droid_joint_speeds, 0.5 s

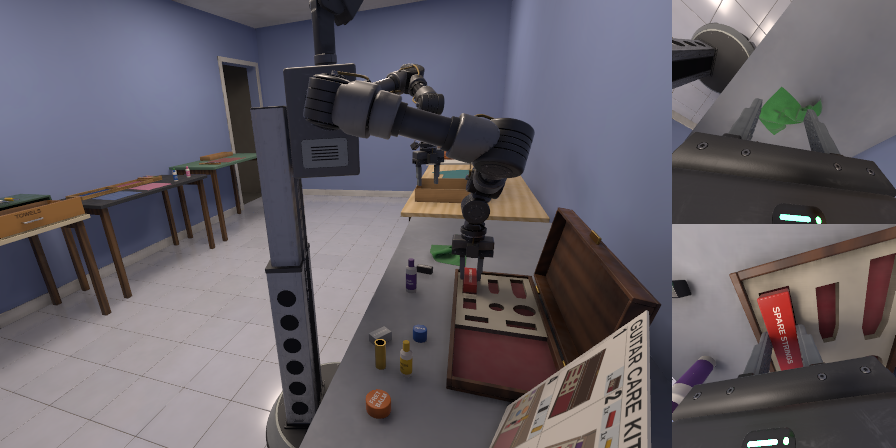R joints 74 15 -115 93 -62 -17 -86, 449 -126 50, 0 0 -100, 95 -30 0, 34. L joints 109 40 -125 132 -64 -4 101, 400 280 252, 1 0 -100, 97 26 0, 59. Torso joints 894. Base. Camera 125 -1067 546, -7 95 -32, 100 5 -6

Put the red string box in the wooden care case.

[-0.05, -0.01, -0.02, -0.07, 0.04, -0.01, -0.05, 1.00, 0.00, 0.00, 0.00, 0.00, 0.00, 0.00, 0.00, 0.46, 0.000, 0.000, 0.000, 0.000]
